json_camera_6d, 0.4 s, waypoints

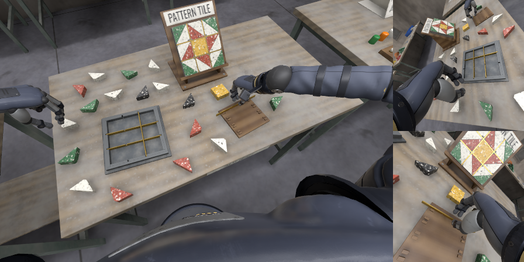R 162 -120 708, 0 48 88, -51 -76 41, 13, tips 15 33 124, 24 61 126, 7 60 125, -10 40 66, -22 39 59. L -390 -25 495, 0 48 88, -72 61 -33, 12, tips 16 -34 124, 24 -60 126, 7 -60 125, -10 -40 66, -21 -39 60. Base. Camera 612, 0 -48 -88
{"right": {"position": [0.162, -0.120, 0.708], "rotation": [-0.863, 0.443, -0.245, -0.506, -0.758, 0.411], "gripper": 0.013, "thumb": [0.015, 0.033, 0.124], "index": [0.024, 0.061, 0.126], "middle": [0.007, 0.060, 0.125], "ring": [-0.010, 0.040, 0.066], "little": [-0.022, 0.039, 0.059]}, "left": {"position": [-0.390, -0.025, 0.495], "rotation": [0.696, 0.629, -0.348, -0.719, 0.611, -0.333], "gripper": 0.012, "thumb": [0.016, -0.034, 0.124], "index": [0.024, -0.060, 0.126], "middle": [0.007, -0.060, 0.125], "ring": [-0.010, -0.040, 0.066], "little": [-0.021, -0.039, 0.060]}, "base": [0.000, 0.000, 0.000]}

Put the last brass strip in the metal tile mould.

{"right": {"position": [0.161, -0.110, 0.730], "rotation": [-0.861, 0.446, -0.244, -0.509, -0.757, 0.410], "gripper": 0.013, "thumb": [0.015, 0.033, 0.124], "index": [0.024, 0.061, 0.126], "middle": [0.007, 0.060, 0.125], "ring": [-0.010, 0.040, 0.066], "little": [-0.022, 0.039, 0.059]}, "left": {"position": [-0.390, -0.026, 0.495], "rotation": [0.695, 0.629, -0.348, -0.719, 0.611, -0.333], "gripper": 0.012, "thumb": [0.015, -0.033, 0.124], "index": [0.024, -0.060, 0.126], "middle": [0.006, -0.061, 0.126], "ring": [-0.010, -0.040, 0.066], "little": [-0.021, -0.039, 0.060]}, "base": [0.000, 0.000, 0.000]}
